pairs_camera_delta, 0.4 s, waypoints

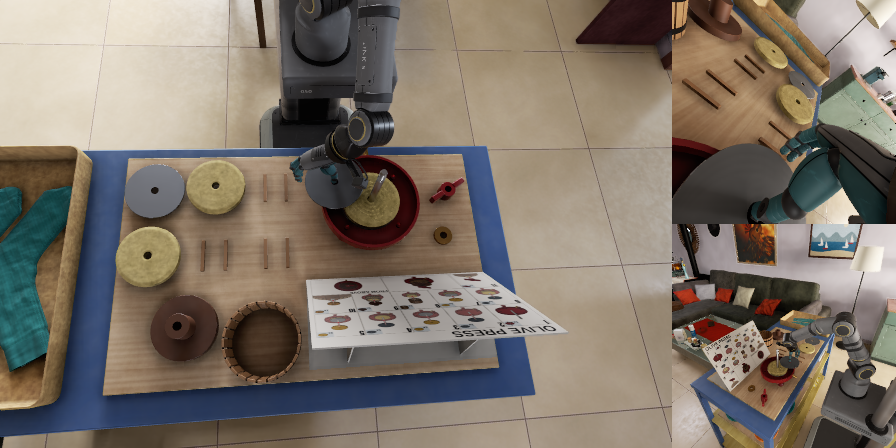R -43 -100 858, 2 34 94, -99 -9 5, 62, tips 13 2 104, 18 76 105, 3 76 106. Base. Camera 1692, 9 -31 -95

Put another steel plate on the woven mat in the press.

position x=-6 y=-6 z=-8 rotation rx=-1.4 ry=+19.6 rz=-5.2 grip=-25 thumb thumb_x=+0 thumb_y=+14 thumb_z=+0 index index_x=+0 index_y=-12 index_z=+0 middle middle_x=+0 middle_y=-13 middle_z=+0 | base forward=+0 left=+0 turn_left=+0.0
